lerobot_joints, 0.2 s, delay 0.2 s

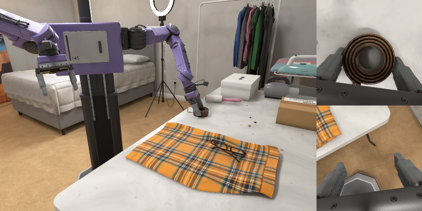R joints 131 41 57 134 65 61 52, 428 -64 260, 43 23 -87, 46 -89 -1, 92. L joints 78 134 53 128 19 49 70, 184 569 25, 22 36 -91, 85 -52 0, 89. Torso joints 742. Camera 1180 163 444, -93 16 -34, 18 98 -2
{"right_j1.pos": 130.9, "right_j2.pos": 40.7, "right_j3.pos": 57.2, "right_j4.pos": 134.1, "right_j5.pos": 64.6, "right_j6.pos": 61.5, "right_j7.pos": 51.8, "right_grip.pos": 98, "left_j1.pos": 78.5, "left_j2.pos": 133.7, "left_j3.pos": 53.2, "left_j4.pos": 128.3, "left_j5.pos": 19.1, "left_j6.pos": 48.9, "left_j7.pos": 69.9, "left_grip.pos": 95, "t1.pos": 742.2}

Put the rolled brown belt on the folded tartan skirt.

{"right_j1.pos": 131.0, "right_j2.pos": 40.8, "right_j3.pos": 57.1, "right_j4.pos": 134.1, "right_j5.pos": 64.5, "right_j6.pos": 61.4, "right_j7.pos": 51.8, "right_grip.pos": 98, "left_j1.pos": 76.5, "left_j2.pos": 135.3, "left_j3.pos": 56.7, "left_j4.pos": 130.7, "left_j5.pos": 21.4, "left_j6.pos": 50.1, "left_j7.pos": 68.1, "left_grip.pos": 90, "t1.pos": 742.3}
